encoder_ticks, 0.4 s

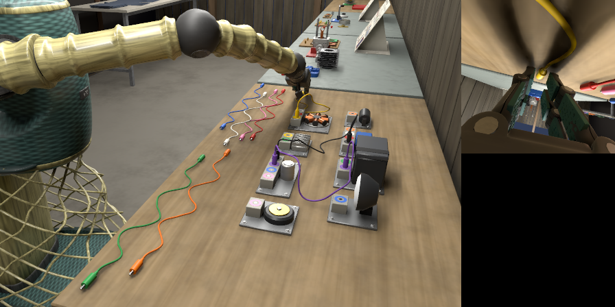R joints 102 -7 58 61 -21 -18 133, 891 424 32, 24 78 -57, -96 29 1, 22. Torso joints 488. Base. Camera 755 -1140 501, -8 89 -44, 100 10 0
3211,1968,2709,2741,1807,1840,3567,22,488,0,0,2048

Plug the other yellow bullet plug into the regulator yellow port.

3208,1968,2708,2742,1805,1846,3562,0,489,0,0,2048
